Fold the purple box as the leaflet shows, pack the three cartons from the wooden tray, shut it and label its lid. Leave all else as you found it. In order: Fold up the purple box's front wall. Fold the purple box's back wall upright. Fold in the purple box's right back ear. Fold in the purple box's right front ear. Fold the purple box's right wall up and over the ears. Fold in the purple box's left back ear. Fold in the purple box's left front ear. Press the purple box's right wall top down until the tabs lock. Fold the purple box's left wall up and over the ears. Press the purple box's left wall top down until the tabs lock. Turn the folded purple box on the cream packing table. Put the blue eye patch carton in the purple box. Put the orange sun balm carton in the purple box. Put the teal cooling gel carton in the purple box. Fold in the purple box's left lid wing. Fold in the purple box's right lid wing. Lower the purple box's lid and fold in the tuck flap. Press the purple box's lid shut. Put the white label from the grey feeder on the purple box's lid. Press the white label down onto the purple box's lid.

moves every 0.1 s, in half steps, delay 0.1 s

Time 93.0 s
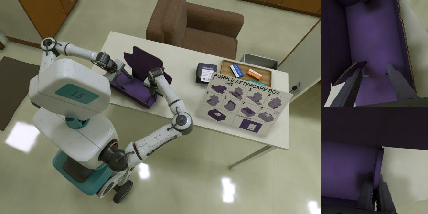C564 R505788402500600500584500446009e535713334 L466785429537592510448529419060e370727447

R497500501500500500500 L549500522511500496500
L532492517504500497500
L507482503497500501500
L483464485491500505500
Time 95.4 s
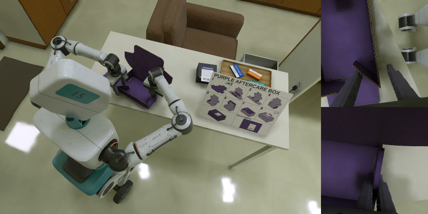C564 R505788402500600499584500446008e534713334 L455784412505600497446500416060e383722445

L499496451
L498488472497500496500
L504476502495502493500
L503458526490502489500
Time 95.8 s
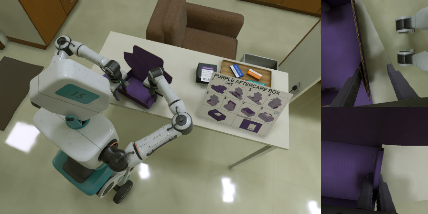C564 R505788402500600500585500447008e534713334 L456781406507600496446500416060e385720444

L498438546488500483500
L492436549489500481500
L485450540490500484500
L487470523494500490500
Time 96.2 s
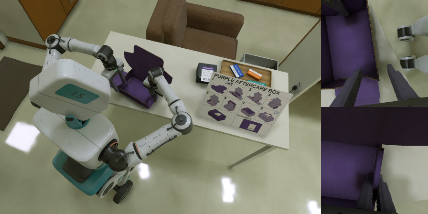C564 R505788403500600500584500446008e534713334 L454768415520597488446500416060e371720446

L493490510
L499498502
hold
hold
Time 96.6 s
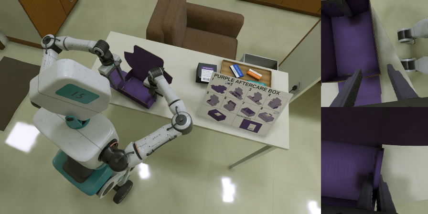C564 R505788403500600500584500446008e534713334 L453767416521597487446500416060e369721446

R500502500502500501504 L517494488497490492493e494494499
R500506500 L535486473494478480500
R501506498500500500500 L553478459493468468500
L569474449492460461500
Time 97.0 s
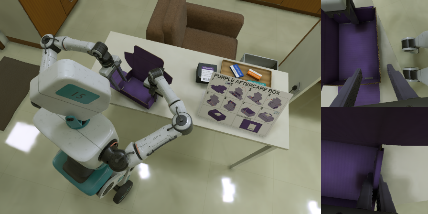C564 R505789403500600500584500446008e535714334 L460764411536592488460504409053e368720446

R500502500 L576470444490456457493
L577468442490456457500
L576470444490456457493
L576476448490458457500
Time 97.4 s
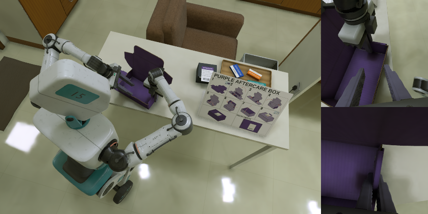C564 R505789403500600500584500446009e535714334 L477757399566575500494506400039e375718445

L578500462490466466493
L579530478493478477500
L573552495497490488493e565538489
L560560505
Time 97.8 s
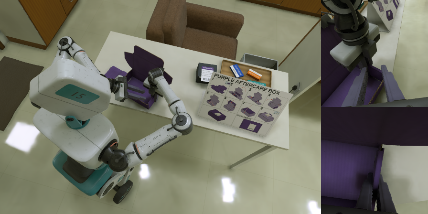C564 R505789403500600500584500446009e535714334 L494762393578562510512500401025e393723443

L536548508500498500493
L517532506
L505522504500500500493
L501520503
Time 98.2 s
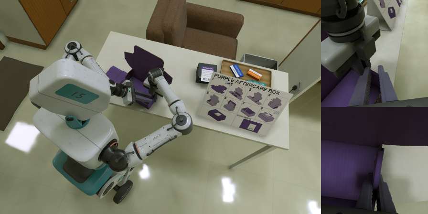C564 R505789403500600500584500446009e535714334 L500770393578562510513500401011e396729442

L498516504500500500496
hold
L496514505500498504497
hold
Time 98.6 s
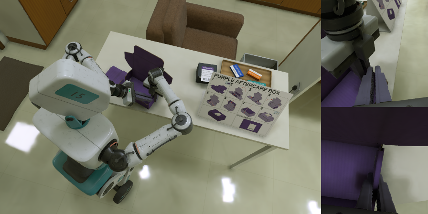C564 R505789403500600500584500446009e535714334 L500770394579560510513500401000e396730443

hold
R500508500 L497526501
R500514500 L497536501
R500516500 L497538501
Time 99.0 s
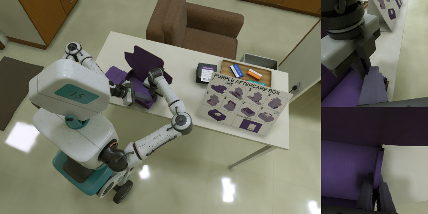C564 R505789403500600500584500446009e535714334 L500770394580559511513501401000e396731443

hold
L500538500
hold
hold
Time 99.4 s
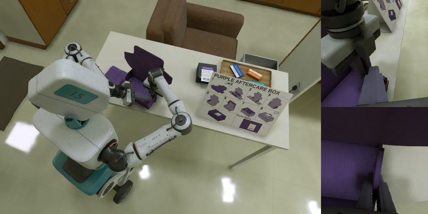C564 R505789403500600500584500446009e535714334 L500770394581558511513501401000e396731443

R500516500 L500544500
R500518500 L500550500
hold
hold
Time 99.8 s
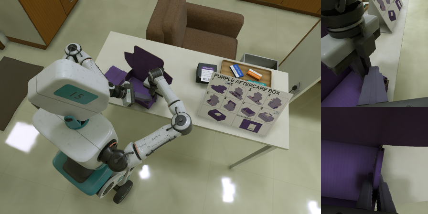C564 R505789403500600500584500446009e535714334 L500771394581557511513501401000e396732443

hold
R500518500 L500554500
L500558500
R500518500
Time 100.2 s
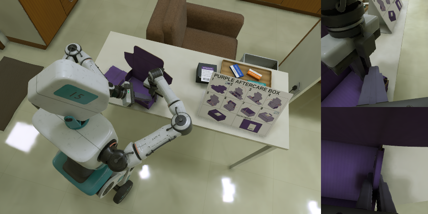C564 R505790403500600500584500446009e535714334 L500771394582557511513501401000e395733443

hold
R500518500
hold
hold
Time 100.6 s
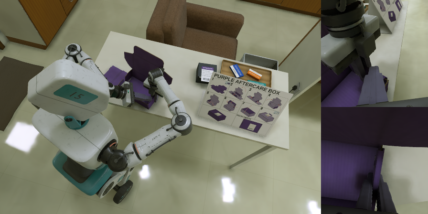C564 R505790403500600500584500446009e535714334 L500771394582556511513501401000e395733443

R500506500 L500540500e510492498
R500496500 L500522500
R500494500 L500504500
L500490500
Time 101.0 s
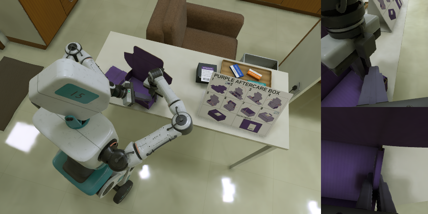C564 R505790402500600500584500446009e535714334 L500771394579560510513500401000e396730443

L500488500
L499496502
R500500500 L499510502
L499520502
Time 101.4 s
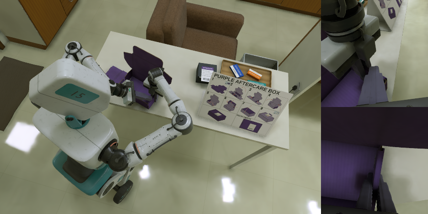C564 R505789402501600500584499446009e534713334 L500770394578562510513500401000e397729442

hold
L497514501499500502500
hold
hold
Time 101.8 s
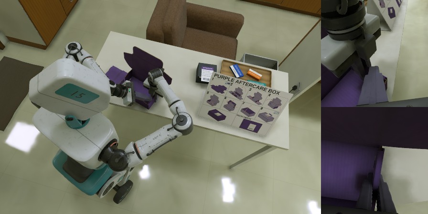C564 R505789402501600501584500446009e535714333 L500771394579561510513500401000e396730443

R500504500 L499522502
R500512500 L499534502
R500514500 L499536502
hold
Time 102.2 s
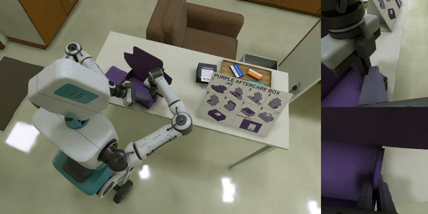C564 R505790403500600500584500446009e535714334 L500771394580559510513500401000e396731443

hold
R500516500 L499544502e508508497
R500518500 L499550502e508510497
R500518500 L499552502
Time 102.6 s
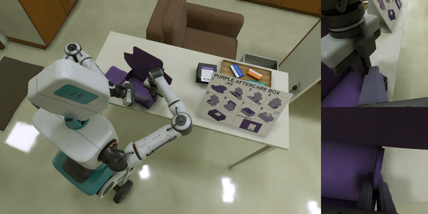C564 R505790403500600500584500446009e535715334 L500771394581558511513500401000e395732443

R500518500
hold
hold
R500510500500500500490e497492501 L502520501498500514540
R500502500e498490499 L501490503498498514540
